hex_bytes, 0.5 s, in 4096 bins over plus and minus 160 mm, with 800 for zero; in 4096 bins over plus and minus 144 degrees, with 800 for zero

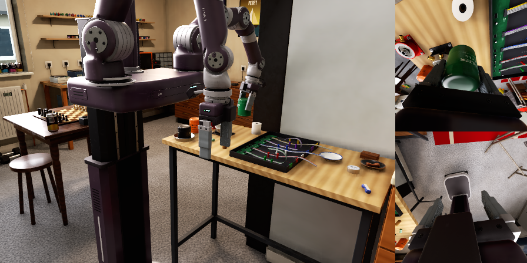R 50 268 703, 0 100 0, -54 0 -84, 94. L 239 326 1440, -24 97 -11, 37 -1 -93, 70. Base. Camera 486, 0 31 95, 100 -1 0

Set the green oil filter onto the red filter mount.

7EE80A7FC8008008000007EF7F77FD7FF7FF8005C1304A7C8A8
